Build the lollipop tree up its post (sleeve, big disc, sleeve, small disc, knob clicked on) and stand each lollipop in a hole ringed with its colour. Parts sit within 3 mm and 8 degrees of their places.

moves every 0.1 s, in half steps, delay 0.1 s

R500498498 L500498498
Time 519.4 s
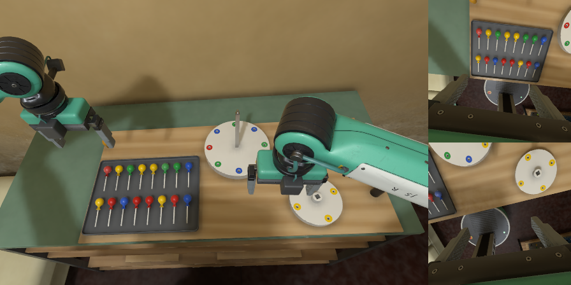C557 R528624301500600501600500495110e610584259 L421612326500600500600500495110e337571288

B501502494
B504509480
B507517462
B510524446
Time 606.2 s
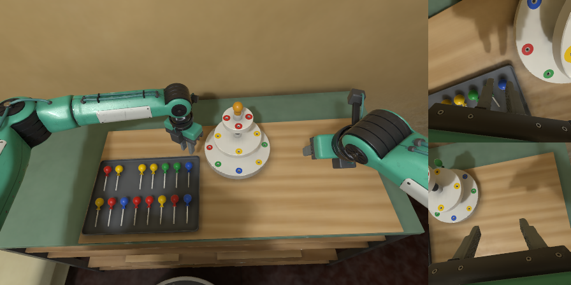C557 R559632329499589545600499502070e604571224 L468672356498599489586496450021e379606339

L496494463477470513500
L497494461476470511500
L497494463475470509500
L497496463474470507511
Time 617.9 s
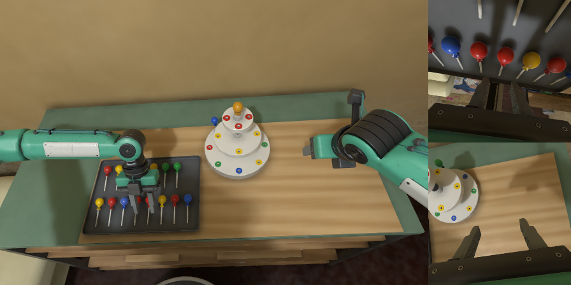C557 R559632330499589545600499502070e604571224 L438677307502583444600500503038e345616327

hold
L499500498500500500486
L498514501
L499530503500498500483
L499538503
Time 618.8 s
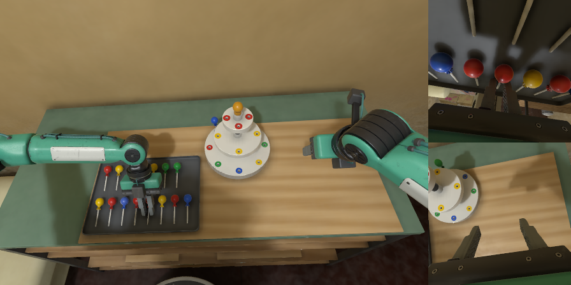C557 R559632330499589545600499502070e604571224 L438685308502583444600500504014e346620327

hold
L499500498502500499495
hold
hold
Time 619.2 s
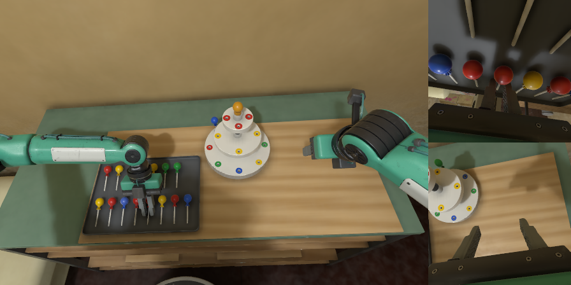C557 R559632329499589545600499502070e604571224 L438685308502583444600499504013e346620327

hold
L498500497500500500493
hold
L499496498
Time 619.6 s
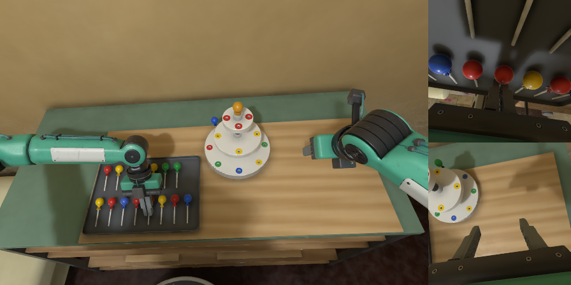C557 R559632329499589545600499502070e604571224 L438685308503583445600499503003e346620327

L500470500503500501500e503480505
L506442506507500501500e502466508
L517430523519502501500e510456515
L529438536531504499500
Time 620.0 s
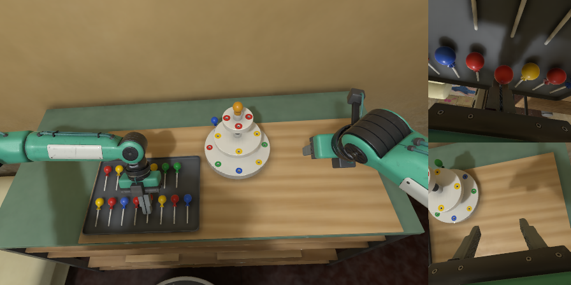C557 R559631330500589545600499502070e604571224 L438680309502584447600499504002e346616327

L538454548537506497500
L537468546537506497500
L530480538533504498500
L522486527526504497500
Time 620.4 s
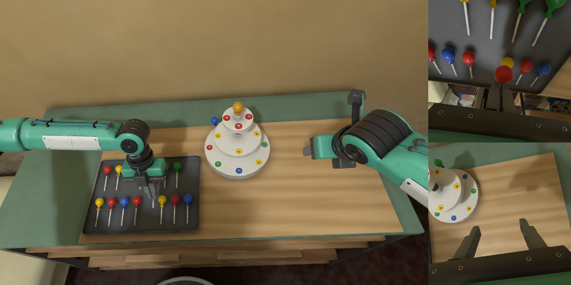C557 R559632329499589545600499502070e604571224 L445670317502595468600498500002e351608331

L510492515513502499500
hold
hold
hold
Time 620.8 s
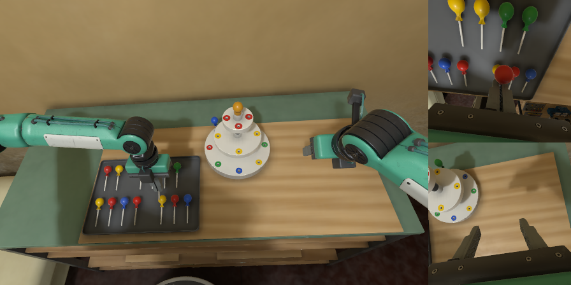C557 R559632329499589545600499502070e604571224 L449668321502598479600497498002e354606332

L498500497
hold
L498502497
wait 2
L499498498
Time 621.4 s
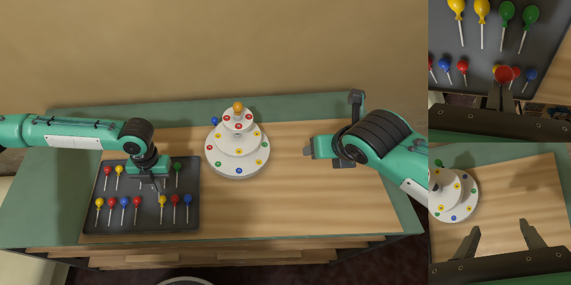C557 R559632329499589545600499502070e604571224 L449669321502598479600497498002e354607332

hold
L500498500502500499500
L507494508508502498500
L515490519517504497500
L527484533529504498500
L535482542537506496500
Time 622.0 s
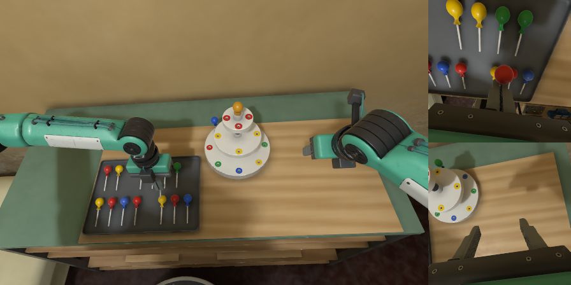C557 R559632329499589545600499502070e604571224 L450668323503599484600496496002e355606333

L540482547540506494500e535478513
L539486549540506494500e532478512
L539492549540508494500
L539496549540508494500
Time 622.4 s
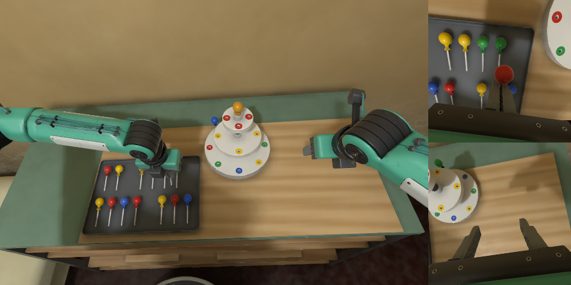C557 R559632329499589545600499502070e604571224 L458665333507599511599494491002e362601336

L541500548542508493500
L540504547541508491500
L540506547541508491500
L540506547541508491500e529512507
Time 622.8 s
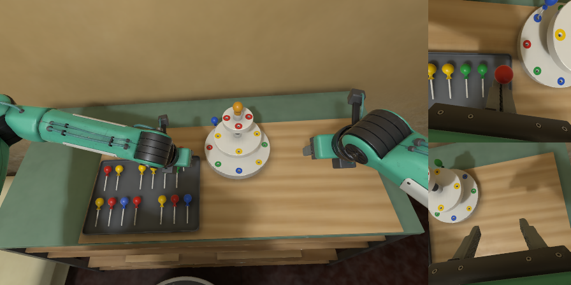C557 R559632329499589545600499502070e604571224 L466665342512593535599493484002e369601337

L538508548538508490500e532512505
L541508548536508491500e528518505
L542510550535508492500e528520505
L543512552532508491500e530520504
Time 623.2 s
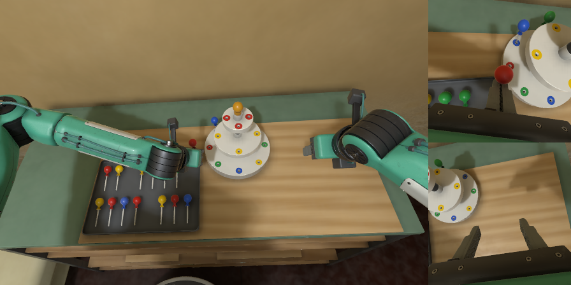C557 R559632329499589545600499502070e604571224 L476667353521577560597492476002e375604338

L538514552522506495500
L530514545511504496500
L517508527505502497500
L505502509
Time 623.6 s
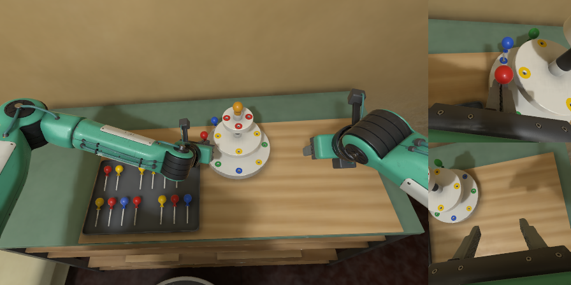C557 R559632329499589545600499502070e604571224 L484670364527565571595492470002e381608339

hold
hold
hold
hold
L497498499
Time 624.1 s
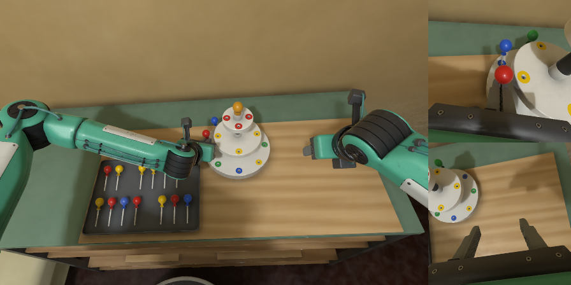C557 R559632329499589545600499502070e604571224 L485670365528565571595492470002e381608339

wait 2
L497500499
L496504500501500502500
L495508498
L496510497
L497510499
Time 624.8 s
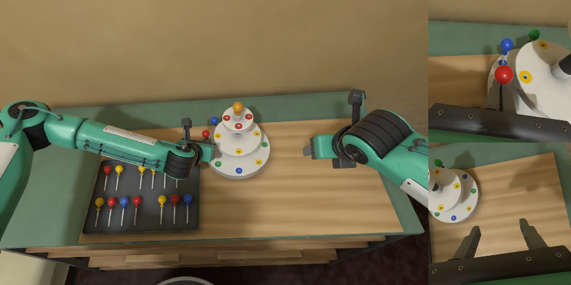C557 R559632329499589545600499502070e604571224 L485671365527565571595493470002e381609339

L499510498
L499510498
L499510498
L497510499e509504500
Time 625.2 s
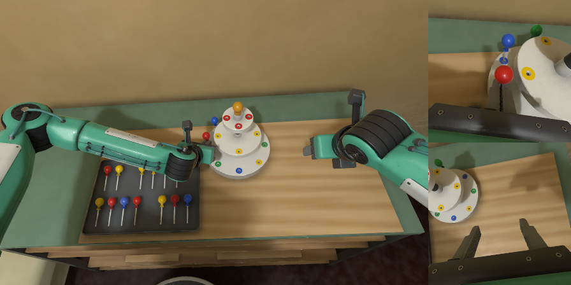C557 R559632329499589545600499502070e604571224 L485674365527565571595493470002e382611339

L497510499e507500501
L497508499e504502500
Le504502500
hold
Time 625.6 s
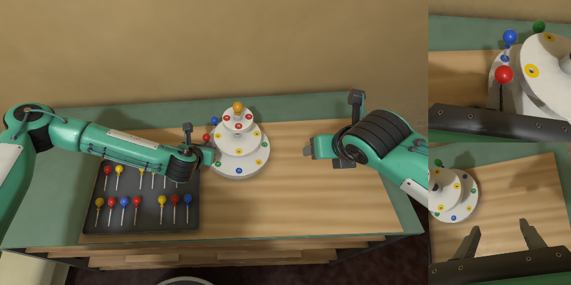C557 R559632329499589545600499502070e604571224 L485676365527565571595493470002e382611339

hold
hold
L497498499500500500512
hold
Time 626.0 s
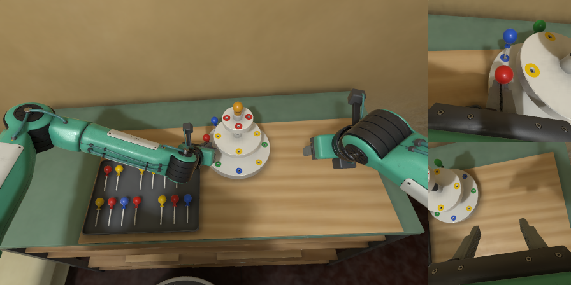C557 R559632329499589545600499502070e604571224 L485676365527565571595493470004e382611339

hold
hold
L496490484
L487476459
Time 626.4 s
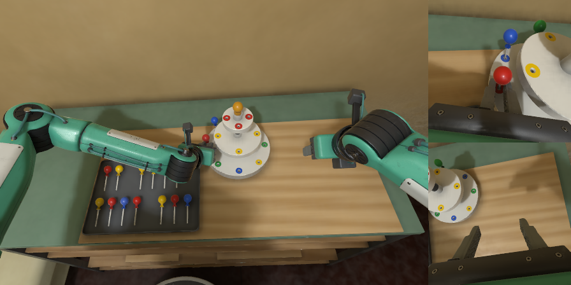C557 R559632329499589545600499502070e604571224 L485676365527565571595493470014e382611339

L475472447492498502500
L466478450478494505500
L464488463468492509504
L462496473464492509500e478478498
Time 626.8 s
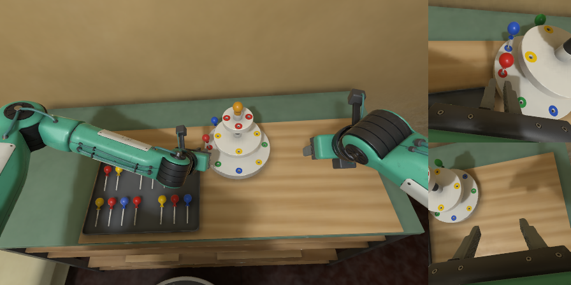C557 R559632329499589545600499502070e604571224 L480672355524572565596493473014e379609339

L463500479461492508500e480480497
L464500481459492509500e476482497
L464500481461492508505
L466500480461492508500
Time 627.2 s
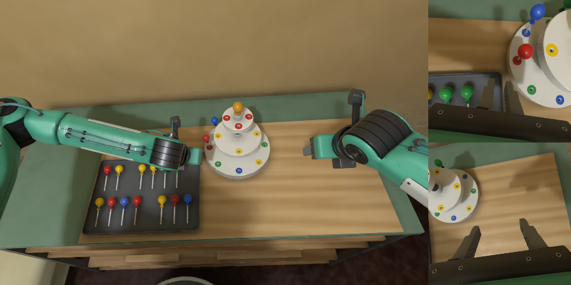C557 R559632329499589545600499502070e604571224 L472672351515589544598493480024e374605338

L464500481461492508500
L464500481461492508500
L466498480460492506505
L466498480460494506500
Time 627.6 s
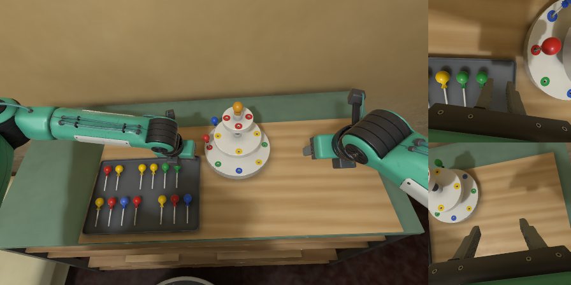C557 R559632329499589545600499502070e604571224 L465672348508598519599494488029e369604337

L466496480460494506500e486504496
L466496480462494505500e486504496
L466494480462494505504e484508495
L465496478459494504500e488516495
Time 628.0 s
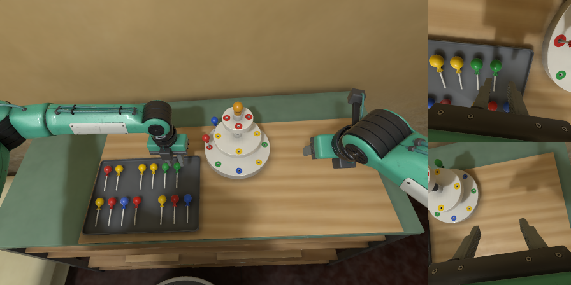C557 R559632329499589545600499502070e604571224 L459672344504600491600496494033e365605336

L468494479459494504506e491516496
L469494481461494503500
L469500481463494503500
L470504482463494503500
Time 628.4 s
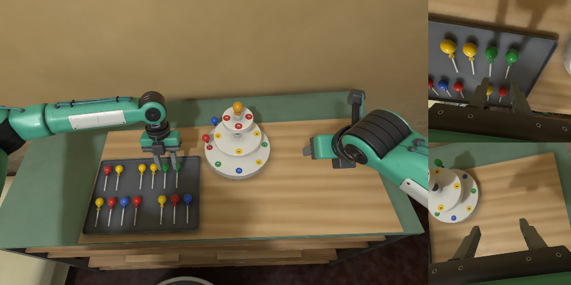C557 R559632329499589545600499502070e604571224 L452671340502593463600498499038e362608335

L474518482469496501500
L482532487478498501500
L488534491487498501500
hold
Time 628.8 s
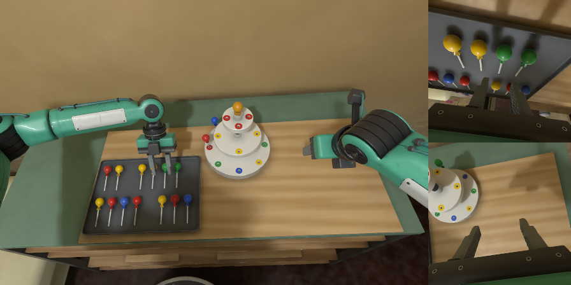C557 R559632329499589545600499502070e604571224 L448676338502583445600499502038e361614334

L497504499
hold
hold
L500514500501500502486
L500530500501498502476
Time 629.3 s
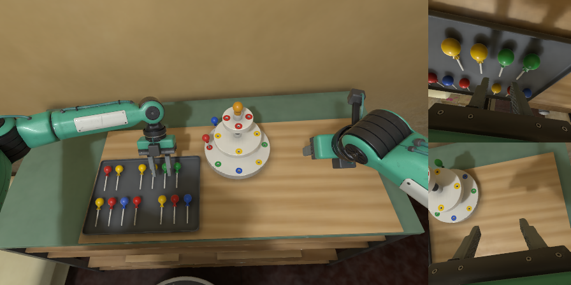C557 R559632329499589545600499502070e604571224 L447677337502583444600499502038e361615334

L500538500
L500534500
L500522500e507504501
L499510498502500499500
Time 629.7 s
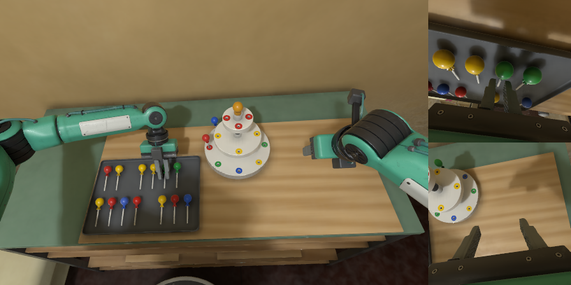C557 R559632330499589545600499502070e604571224 L447684338502583444600500503014e362619333

hold
hold
L499500498500500500494
hold
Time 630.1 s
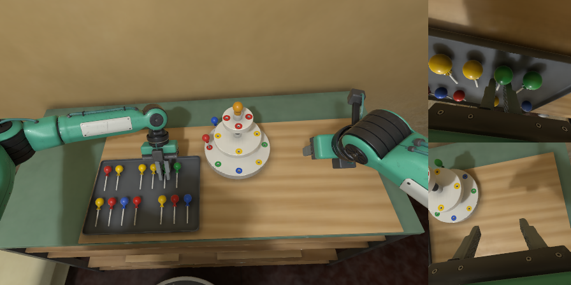C557 R559632329499589545600499502070e604571224 L448685338502583445600500503014e362618334

hold
L496500497
L496500497500500500493
hold
